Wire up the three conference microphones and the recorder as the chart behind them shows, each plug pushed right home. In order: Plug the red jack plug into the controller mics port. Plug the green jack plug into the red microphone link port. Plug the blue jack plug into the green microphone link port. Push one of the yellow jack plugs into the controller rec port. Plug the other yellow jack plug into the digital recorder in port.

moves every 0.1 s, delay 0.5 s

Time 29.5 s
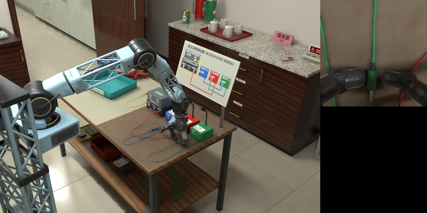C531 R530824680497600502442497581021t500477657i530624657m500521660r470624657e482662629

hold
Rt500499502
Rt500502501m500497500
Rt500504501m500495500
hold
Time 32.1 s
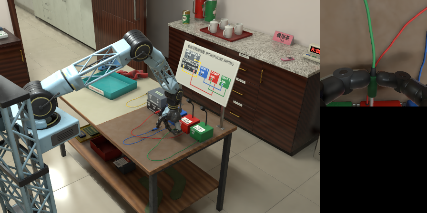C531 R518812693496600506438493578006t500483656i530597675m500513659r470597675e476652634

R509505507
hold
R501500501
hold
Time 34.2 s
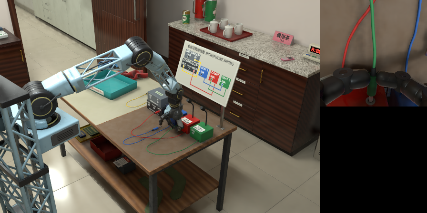C531 R526818708503599514434491575006t500483657i530594676m500513659r470594677e478662639

R506498507
R504498506
R503498505
hold
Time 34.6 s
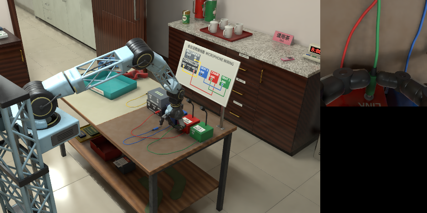C531 R528818710501599514428491569006t500483657i530594676m500513659r470594677e479665638

hold
R503498504t500508495m500486493
R502499503t500501500m500499500
R502499502t500499500m500499500
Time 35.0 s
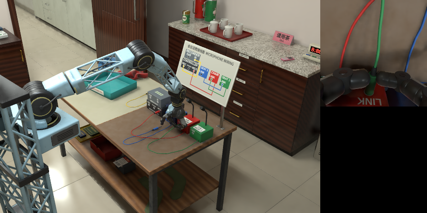C531 R529818711500599513427491568006t500483657i530594676m500513659r470594677e479666638

R501500501m500500499
Rt500499499m500500499
R499500499t500499500i500502499m500501500r500502499
R496499496t500495500i500506498m500506500r500506497
R491497492499501500500t500494501i500517491m500508500r500517491
R486492487498504502500i500520489r500517490
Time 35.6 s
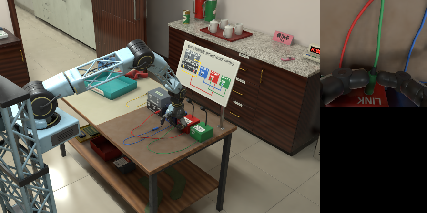C531 R529818711501599514427491567010t500481657i530594676m500514659r470594677e479666638

R482488485496507504500t500499501i500519488m500502501r500516490
R475485485495510505500i500513490r500515489
R466486490494510505500i500508493r500511491
R456491503495506503500i500505495r500507494
R450499515496502500500i500504497
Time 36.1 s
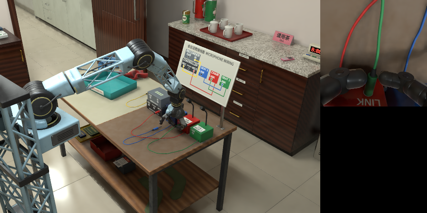C531 R526816709500599513428491569022t500476657i530609669m500521659r470608669e479662637

R451506521497500499500
R458507519497500499500
R469507513498500499500
R480506509
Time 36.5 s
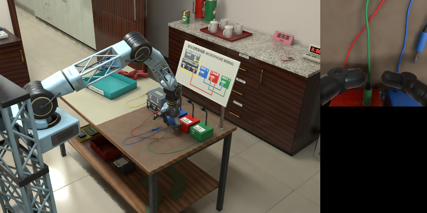C531 R516811704496600507437492577022t500476658i530622659m500521660r470622659e473653640

R490504505
R496502501
hold
hold
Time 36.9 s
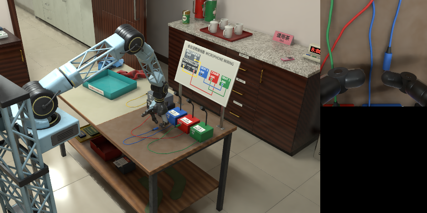C531 R498813711497600503438496578022t500476658i530625657m500521660r470624657e464650652

hold
R499508501499501500500
R498517502499503500500
R498522503
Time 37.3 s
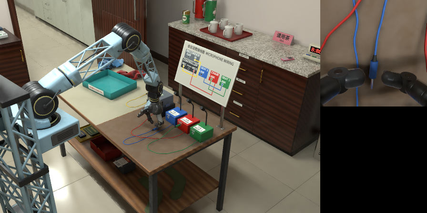C531 R494815713498600503437496578022t500476658i530625657m500521660r470624657e463650654

R499519502500502500500
R499515501
R499511501
R499509502
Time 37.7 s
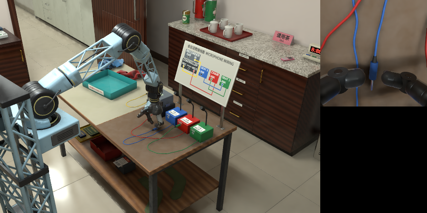C531 R493818713498600502439497579022t500476658i530625657m500521660r470624657e463653655

R500507501
hold
hold
hold
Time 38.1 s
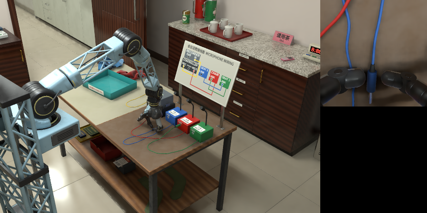C531 R493824714498600502440497580022t500476658i530625657m500521660r470624657e463658658

hold
hold
Rt500503501m500496500
Rt500504501m500495500
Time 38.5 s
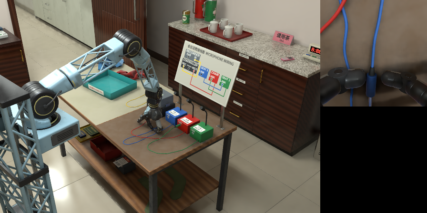C531 R493826714498600502440497580021t500477657i530625657m500521660r470624657e463659658

Rm500495500
Rt500504500m500495499
Rt500504500m500495500
R499502501m500495500
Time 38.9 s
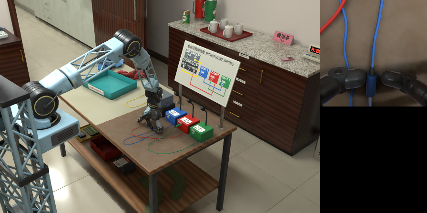C531 R493826714498600502440497580020t500477657i530625657m500520660r470624657e463659658

Rt500503498i500499501m500494497r500499501
Rt500510495i500496503m500483490r500494505
Rt500516491i500492506m500474483r500493506
Rt500517490i500493506m500473481r500492506
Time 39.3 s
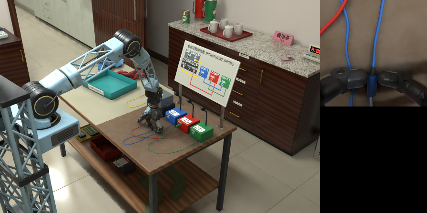C531 R493826714498600502440498580011t500480658i530625657m500515660r470624657e463659658

R499497501t500517490i500492506r500492506
R500490500i500492506r500492506
R502481498501500501500t500517491i500492506r500492505
R506474494i500492505m500473482r500492505
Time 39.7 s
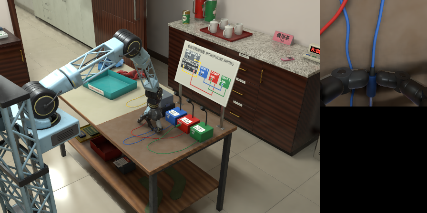C531 R493826714498600502440497580007t500481657i530620661m500512659r470620661e463659658

R514472486503500502500i500492505r500492505
R523472477505499504500t500517490r500492505
R533475467507499506500i500494503r500492505e529486448
R538479462508499507500e527490449
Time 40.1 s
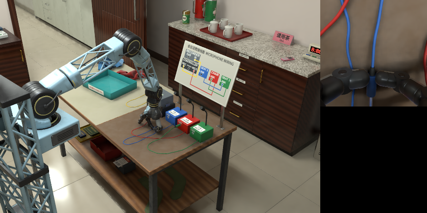C531 R493822714498600503440497580006t500482657i530611668m500512659r470611668e463656657

R540486460508499507500e525497452
R541493459508499507500t500517490i500496502m500472481e528506449
R542500458508499507500e531516444
R541507459508499507500
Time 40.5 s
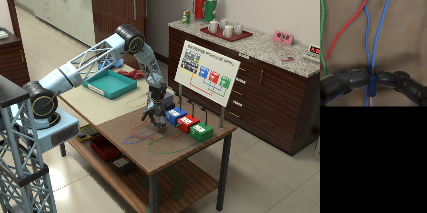C531 R501812706494599508440489579006t500483657i530603673m500512660r470601674e470649643

R539513462508499506500i500497501
R535517467507499505500
R531517478505499504500
R526515494503500502500
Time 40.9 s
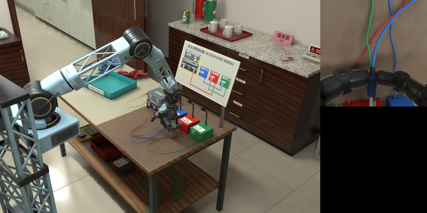C531 R517808690485597519440476576006t500483657i530598675m500512660r470598675e481650623

R521511507
R516508511
R511505509500500500500
hold
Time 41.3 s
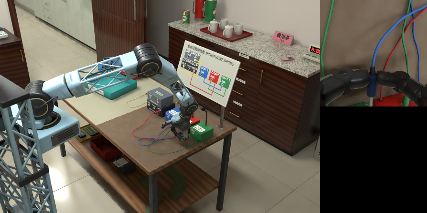C531 R532814677476593528441464572006t500483657i530595676m500512660r470598675e491663605

hold
hold
hold
R503500504
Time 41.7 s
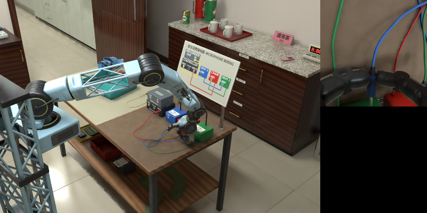C531 R538817680476593528442463572006t500483657i530595676m500512660r470598675e492672606

R506500507501500499500
R507500508
R507500505
R507500505
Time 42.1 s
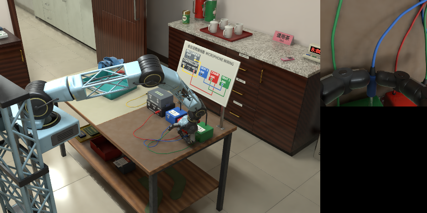C531 R538817681476593529442463572006t500483657i530595676m500512660r470598675e492672606

R506500505
R506500506502500498500
R505500505504500495500
R504499504505498494500
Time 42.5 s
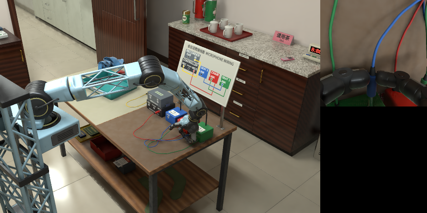C531 R541817683477593529441463572006t500483657i530595676m500512660r470598675e492674608

R504498505504496494500
R506498507502495497500
R506498508500494499500
R505498507500493500500
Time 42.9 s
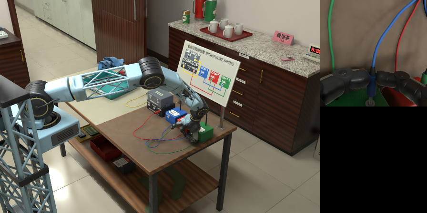C531 R543818685479593531440463571006t500483657i530595676m500512660r470598675e493676608

R507498508500493500500
R508498509500495500500
R508498510500496500500
R505498508
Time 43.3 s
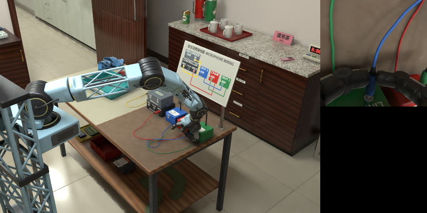C531 R545818687481593533435463566006t500482657i530595676m500512660r470598675e493676607

R503498507
hold
R503498507501499499500
hold
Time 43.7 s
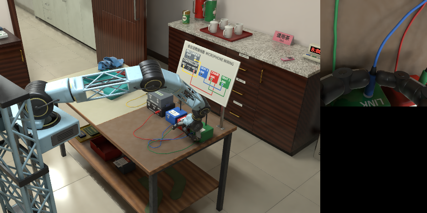C531 R547817688479593531431463562006t500482657i530595676m500512660r470598675e493680609

hold
R502498505t500513493m500478486
R502499503t500505498m500492496
R502499502500499500500t500499500m500499500
R501500502m500500499
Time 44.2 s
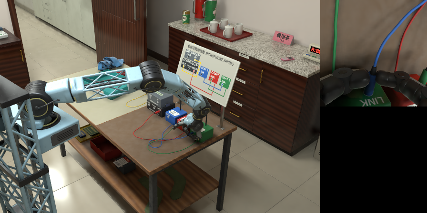C531 R547817689479592532430463561006t500483657i530595676m500512660r470598675e493681609

R500500501m500500499
R499500500t500499500
R495498496t500497500m500502500
R490495491499501501500t500493500i500510495m500508499r500509495
